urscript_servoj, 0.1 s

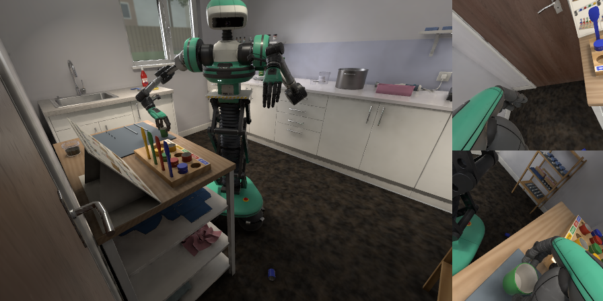R joints -38 60 21 112 96 -68 -76, 282 -349 907, -1 -1 -100, 25 97 -1, 48, tips 15 16 124, 24 78 126, 6 79 125, -10 40 66, -21 39 59. L joints 19 40 0 132 39 -104 27, 420 267 1128, 0 0 -100, -100 0 0, 96, tips 15 12 123, 21 -106 124, 4 -106 125, -13 -107 122, -28 -104 102. Torso joints 375. Base. Camera 1315 304 1347, -86 -22 -46, -23 97 -3
servoj([-0.6591, 1.0402, 0.3668, 1.9586, 1.6704, -1.1895, -1.3328]) # right
rq_move(128) # right
set_thumb([0.015, 0.016, 0.124]) # right
set_index([0.024, 0.078, 0.126]) # right
set_middle([0.006, 0.079, 0.125]) # right
set_ring([-0.010, 0.040, 0.066]) # right
set_little([-0.021, 0.039, 0.059]) # right
servoj([0.3323, 0.7038, 0.0065, 2.3103, 0.6882, -1.8183, 0.4652]) # left
rq_move(0) # left
set_thumb([0.015, 0.012, 0.123]) # left
set_index([0.021, -0.106, 0.124]) # left
set_middle([0.004, -0.106, 0.125]) # left
set_ring([-0.013, -0.107, 0.122]) # left
set_little([-0.028, -0.104, 0.102]) # left
set_torso([0.375])
set_base([0.000, 0.000, 0.0000])

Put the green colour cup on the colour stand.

servoj([-0.6558, 1.0395, 0.3606, 1.9545, 1.6696, -1.1867, -1.3361]) # right
rq_move(191) # right
set_thumb([0.015, 0.026, 0.124]) # right
set_index([0.024, 0.069, 0.126]) # right
set_middle([0.006, 0.070, 0.125]) # right
set_ring([-0.010, 0.041, 0.065]) # right
